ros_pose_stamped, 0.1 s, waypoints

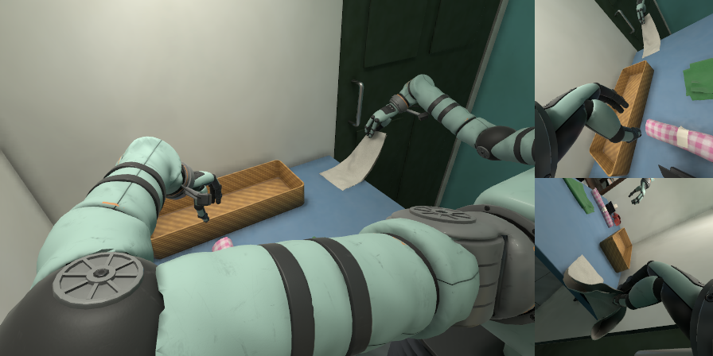R 659 -209 919, 31 24 -92, 0 97 26, 0, tips 12 32 105, 18 40 105, 3 39 106. L 447 408 1001, 7 -5 -100, -77 64 -9, 40, tips 13 -13 104, 18 -66 105, 3 -65 105. Base. Camera -24 461 1370, 77 -30 -56, -41 -91 -8
right_pose: {position: {x: 0.6589, y: -0.2094, z: 0.9191}, orientation: {x: 0.021, y: 0.980, z: 0.128, w: 0.153}}
right_gripper: {position: 0.0000}
right_thumb: {thumb_x: 0.0119, thumb_y: 0.0317, thumb_z: 0.1052}
right_index: {index_x: 0.0175, index_y: 0.0397, index_z: 0.1047}
right_middle: {middle_x: 0.0032, middle_y: 0.0391, middle_z: 0.1063}
left_pose: {position: {x: 0.4475, y: 0.4084, z: 1.0014}, orientation: {x: -0.424, y: 0.905, z: -0.038, w: 0.019}}
left_gripper: {position: 0.0399}
left_thumb: {thumb_x: 0.0127, thumb_y: -0.0130, thumb_z: 0.1043}
left_index: {index_x: 0.0175, index_y: -0.0656, index_z: 0.1052}
left_middle: {middle_x: 0.0034, middle_y: -0.0654, middle_z: 0.1054}
base: {forward: 0.0000, left: 0.0000, turn_left: 0.000}

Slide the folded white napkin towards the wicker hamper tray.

right_pose: {position: {x: 0.6551, y: -0.1856, z: 0.9114}, orientation: {x: 0.003, y: 0.985, z: 0.078, w: 0.154}}
right_thumb: {thumb_x: 0.0147, thumb_y: 0.0556, thumb_z: 0.0955}
right_index: {index_x: 0.0158, index_y: 0.0256, index_z: 0.0980}
right_middle: {middle_x: 0.0043, middle_y: 0.0307, middle_z: 0.1014}
left_pose: {position: {x: 0.4474, y: 0.4097, z: 1.0009}, orientation: {x: -0.424, y: 0.905, z: -0.039, w: 0.019}}
left_gripper: {position: 0.0394}
left_thumb: {thumb_x: 0.0128, thumb_y: -0.0137, thumb_z: 0.1042}
left_index: {index_x: 0.0175, index_y: -0.0654, index_z: 0.1052}
left_middle: {middle_x: 0.0034, middle_y: -0.0652, middle_z: 0.1054}
base: {forward: 0.0009, left: -0.0005, turn_left: 0.000}
